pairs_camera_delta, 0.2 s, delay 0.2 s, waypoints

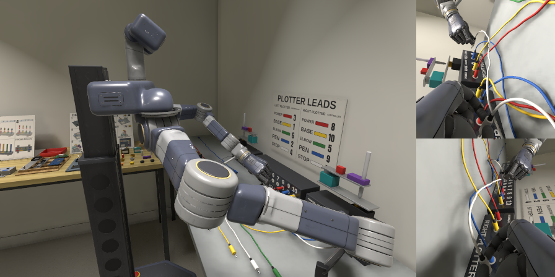R 359 287 566, 59 66 46, -31 -34 89, 2, tips 18 34 107, 18 57 108, 7 46 62, -10 44 55, -22 43 50. L 250 194 899, 62 75 23, -26 -8 96, 2, tips 18 -35 107, 19 -57 108, 7 -46 63, -10 -44 56, -23 -42 51. Base. Camera 486, -1 -96 -27

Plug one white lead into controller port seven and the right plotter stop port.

R: position x=+15 y=+10 z=-1 rotation rx=-0.2 ry=+0.0 rz=+0.2 grip=-2 thumb thumb_x=+1 thumb_y=+11 thumb_z=-5 index index_x=+2 index_y=-10 index_z=-6 middle middle_x=+0 middle_y=+0 middle_z=+0 ring ring_x=+0 ring_y=+0 ring_z=+1 little little_x=+0 little_y=+0 little_z=+0 | L: position x=+15 y=+12 z=-2 rotation rx=-0.3 ry=+0.0 rz=+0.0 grip=-1 thumb thumb_x=+1 thumb_y=-12 thumb_z=-8 index index_x=+2 index_y=+11 index_z=-7 middle middle_x=+0 middle_y=+0 middle_z=-1 ring ring_x=+1 ring_y=+0 ring_z=-1 little little_x=+1 little_y=+0 little_z=-1 | base forward=+0 left=+0 turn_left=+0.0
